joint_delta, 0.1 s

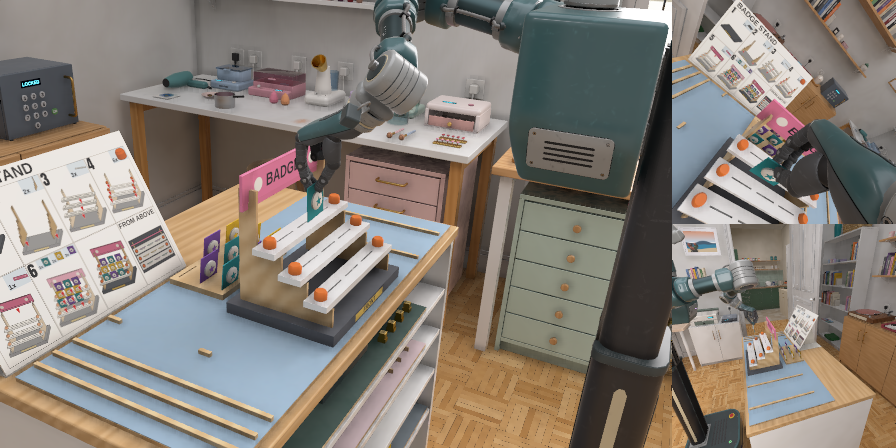R joints 102 10 -108 127 52 -95 117, 416 73 261, 12 -9 -99, 99 2 12, 0, tips 15 40 123, 24 52 125, 6 52 125, -10 42 56, -22 42 51. Torso joints 808. Base. Camera -57 938 624, 41 -82 -40, -89 -46 4

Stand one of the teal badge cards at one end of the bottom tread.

R453447444517448456576500t501511496i499494497m499493496r500500501l500500500 T498 B500500500
